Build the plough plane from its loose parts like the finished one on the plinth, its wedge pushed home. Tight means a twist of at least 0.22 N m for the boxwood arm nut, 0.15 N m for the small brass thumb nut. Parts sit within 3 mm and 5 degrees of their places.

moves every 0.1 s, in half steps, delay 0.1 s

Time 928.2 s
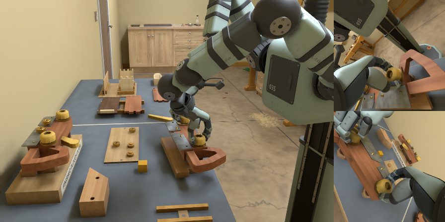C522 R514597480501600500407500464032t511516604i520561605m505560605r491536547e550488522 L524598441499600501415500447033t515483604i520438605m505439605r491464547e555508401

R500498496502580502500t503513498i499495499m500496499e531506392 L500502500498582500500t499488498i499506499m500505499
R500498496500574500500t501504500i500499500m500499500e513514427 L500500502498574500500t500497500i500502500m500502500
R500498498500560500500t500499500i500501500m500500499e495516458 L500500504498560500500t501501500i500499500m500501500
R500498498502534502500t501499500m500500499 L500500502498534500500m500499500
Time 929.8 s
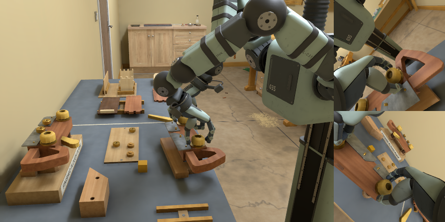C522 R514597479500600500403500477048t512509604i520569605m506570605r491534555e551487511 L524599441500600500405500467048t513491605i520431605m505430605r492466555e553509414

R504500500500418500500 L504498500500436500500
R502498500500418502500 L506500498502434500500
R502498500502414502500 L504500498502430500500
R502498498502402500500e487558579 L504498498500422500500
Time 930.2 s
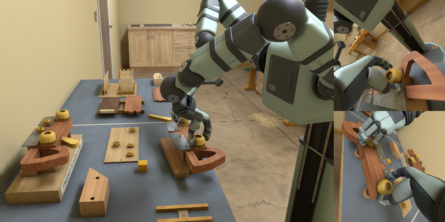C522 R514597479500600500433500426048t512509604i520569605m506570605r491534555e544496542 L524599441500600500433500426048t513491605i520431605m505430605r492467555e556509396

R502498498502392500500 L504498498500416500500
R502500500500390500500 L504500500502412500500
R502500498500390500500 L502500500502410500500
R502500498500388500500 L502498498500410500500
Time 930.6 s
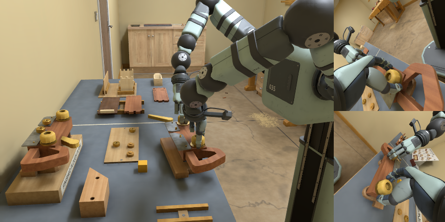C522 R514597479500600501505500400048t512509604i520569605m506570605r491534555e541506552 L524599441500600500490500401048t513491605i520431605m505430605r492467555e563510381

R504500498500388500500 L502498498500410500500
R506500498500388500500 L504498500500410500500
R506500500502388500500 L504498500500410500500e512482507
R504500500502390500500 L502498500500410500500
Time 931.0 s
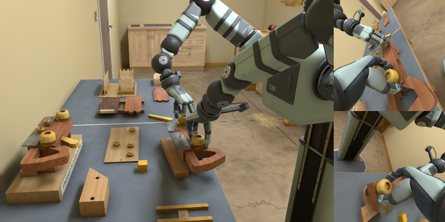C522 R514597478499600500578501437048t512509604i520569605m506570605r491534555e533505535 L525598441501600500554500416048t513491605i520431605m505430605r492467555e570507374

R504500500500392498500 L502498502500410500500
R504500500500392498500 L502496502500410500500
R504500502500398500500t500503500i500498500m500498500 L502496502500416502500t500498500i500502500m500502500
R504498502500416500500t500506500i500494500m500495500e548500377 L502496504500430502500t500494500i500506500m500506500
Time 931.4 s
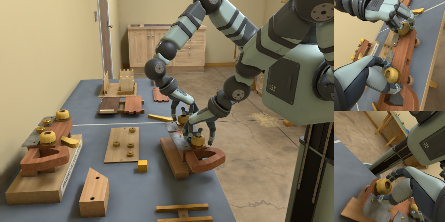C522 R514598478500600500599500513048t512509604i520569605m506570605r491534555e534503507 L525598441501600500594500466048t513491605i520431605m505430605r492467555e569499387

R502498502502438500500t500509500i500491500m500491500 L502496502500446500500t500491500i500509500m500509500
R502498500502466500500t500505500i500495500m500495500 L502498502500470500500t500495500i500505500m500499500
Rt500500501i500495500m500495500 Lt500496500i500505500m500497500
Rt500502500i499499500m500499500 Li500501500m500502500
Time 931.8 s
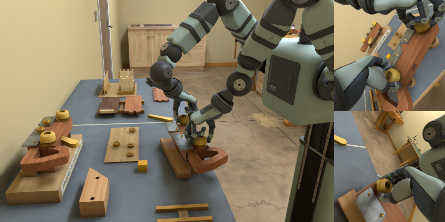C522 R515597478500600501587500549036t513514604i520563605m505562605r491534555e543503487 L525598441500600500600500498037t513485605i520438605m506434605r492467555e568494406

Rt501510498i499496499m500497499r500500499 Lt500492499i499503500m500508499r500499498
Rt501516497i499493499m500494498r500500497 Lt501491498i499504499r500500497
Rt501516497i499491499m500493498 Lt501489498i499505499m500506499
R502500500t502525493i499486497m499489496 L500500498t502482496i499508498m499509498r500500498
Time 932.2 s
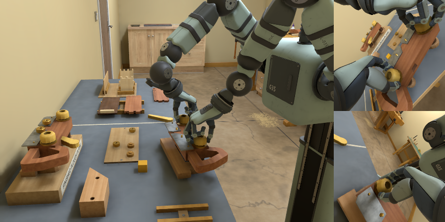C522 R514597478500600501587500549033t513516604i520563605m506561605r491534553e543503487 L525598441500600500600500498034t513484604i520439605m506437605r492466553e568493406

Rt503530490i498483496m499486495r500500498 Lt502476494i499511498m499511497r500500498
R502502500498532502500t502522494i499488497m500491497r500500498 L502500496500520500500t502476493r500500498
R502502500498578502500t502521494r500500498 L502502498500548500500t502472491i499512497m500512496r500500498
R500500502500608500500t503523493i498488497m500491497r500501498 L500504500500566500500t501470490i498515496m500514495r500500498e503540384
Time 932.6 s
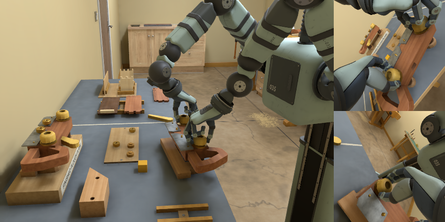C522 R515597478499600500591500541031t512517604i520562605m505560604r491534551e541502490 L525598441500600500600500492032t514483604i520439605m505438605r492466551e568494403

R500500502500618500500t504527492i498487497m499490497r500501498 L500502500500572500500t501468488i498517495m500516494r500499498
R502500502500620500500t505530490i498485496m499488496r500501498 L500502498500572500500r500499498
R502498502498620502500t505531489i498484495m500487495r500501498e499506640 L502504500500574500500m500515495
R502498502498620502500 L502504500500574500500t500468488r500499499
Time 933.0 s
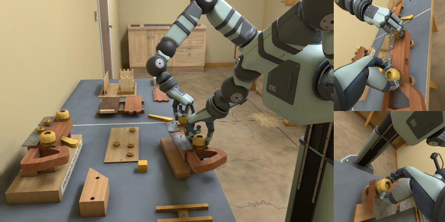C522 R514598478500600501586501449031t511517604i521561605m505560604r491535548e533503520 L524598441500600500580500440031t515483604i520440605m505438605r492465548e570502381

R502498502500620500500i497484496r500501499 L502504500500574500500
R502498502500620500500 L500504500502574500500
R502498500500620500500 L500504500502574500500
R502498500498606502500 L500504500500566500500
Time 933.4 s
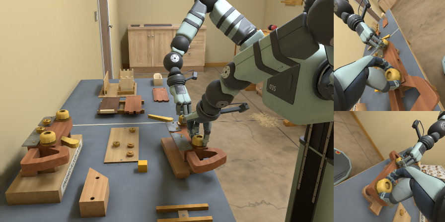C522 R514598479500600501525501403031t511517604i520561605m505560604r491536547e538503544 L524598441500600500544500410031t514483604i520440605m505438605r492465547e570508374

R502498500498586502500 L500504500500552500500
R502498498500554502500 L500504502500534500500
R502496498500522500500
hold
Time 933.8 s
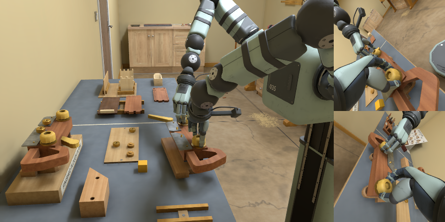C522 R515598479500600500461500408031t510517604i520561605m505560604r491536547e543500548 L524598441500600500506500400031t514483604i520440605m505439605r492464547e566509377

R500498498500500500500t507531489
hold
Lt499468488i498515496r500499499
R502496498500514502500 L500504502502516500500
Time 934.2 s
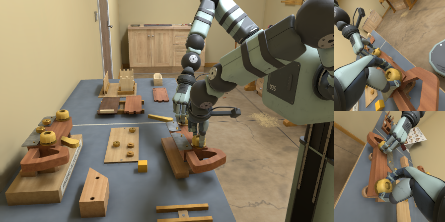C522 R514598479500600500460500408031t511517604i520561605m505560604r491536547e544500548 L524598441500600500506500400031t514483604i520440605m505439605r492464547e566509377

R504498500500536502500 L498504504502538500500
R504498502500536500500 L498504504500538500500e477512519
R502496500500518500500 L500502504500520500500
hold
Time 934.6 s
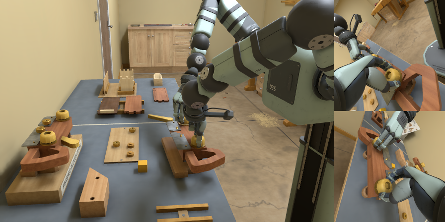C522 R515598479500600500442500418031t511517604i520561605m505560604r491536547e545497545 L524598441500600500486500401031t513483604i520441605m505439605r492464547e564510379

hold
R502498498500522500500 L500504504500524502500
R502498498500542500500 L500504502500544502500
R502498498500532502500 L500502502502534500500
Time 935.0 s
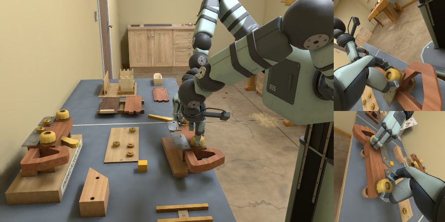C522 R515598480500600500433500426031t511517604i520561605m505560604r491536547e545496543 L524599441500600500474500403031t513484604i520441605m505439605r492464547e562510381

hold
Rt508531489m499488496
hold
R500498498502502500500 L502502504500504500500
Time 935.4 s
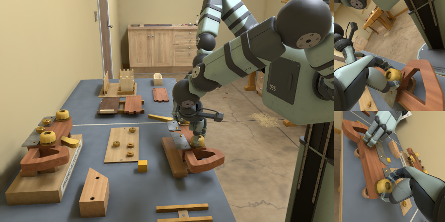C522 R515598480499600500426499433031t511517604i520561605m505560604r491536547e546494538 L524599441500600501465501406031t513483604i520441605m505439605r492464547e561511384

R500498498502522500500 L502502504500524500500
R500498498500540500500 L502502504500542502500
R500498498500532500500 L502502504500532502500
L502502504500514500500t499467488
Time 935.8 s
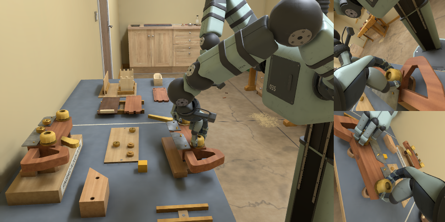C522 R515598480500600500415500447031t510517604i520561605m504560604r491536547e547491530 L524599441500600500448500414031t514484604i520441605m505439605r492464547e559510388

R500498498
hold
R500498498500504500500 L502502504500504500500
R500498498500524500500t510531488i498484495 L500502504500524500500
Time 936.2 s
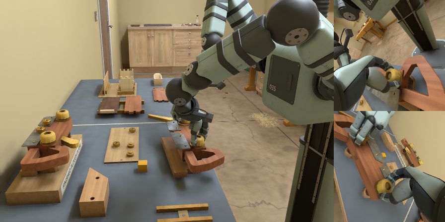C522 R515598480500600500414500449031t510517604i520561605m504560605r491536547e548490527 L524599441500600500446500416031t513484604i520441605m505439605r492464547e558510390

R500498498500540500500 L500502504502542500500
R500498498500532502500 L502502504502534500500
hold
Rt513532489
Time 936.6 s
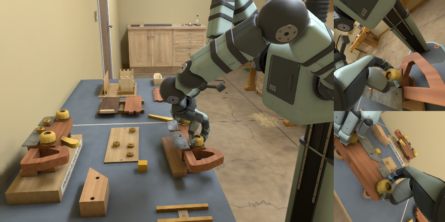C522 R515598480500600500406499467030t507517604i520560605m505560605r491536547e551487516 L523599441500600501430501429031t513483604i520440605m505439605r492464547e556510395

hold
R500498498502504500500t514532489e498502494 L504502504500506500500
R500498498502516500500e508498468 L502502504500524500500
R500498498500528500500t515531489i498486496 L502502504500542500500
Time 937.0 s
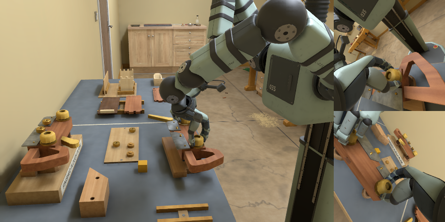C522 R515598480500600500405500469030t508517604i520560605m505560605r491536547e551487515 L523599441500600500428500431031t513483604i520440605m505439605r492464547e555510396

R500498498500522500500 L502502504500534500500t497467488m500514496
hold
R498498496500504500500t516531489m500489496
hold
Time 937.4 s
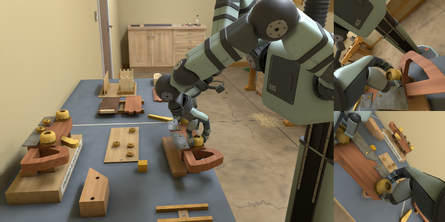C522 R515598480500600500402500480030t508516604i521560605m504559604r491536547e553486509 L523599441500600500417500444031t515484604i519440605m505440605r492464547e554510403

Rt516530490i497486496m500491497
L504502504502508500500
L504500504502526500500t494467488
L504500504500542500500
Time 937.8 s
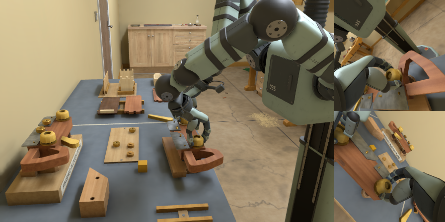C522 R515598480500600500402500481030t509516604i521560605m504558604r491536547e553486509 L523599441500600500415500447031t515484604i519441605m505440605r492464547e554510403

Rt517529490m500492497 L504500506500532500500
L504500506
L504500504502506500500t492467487i500514496m500512495
Rt516532488i497485495
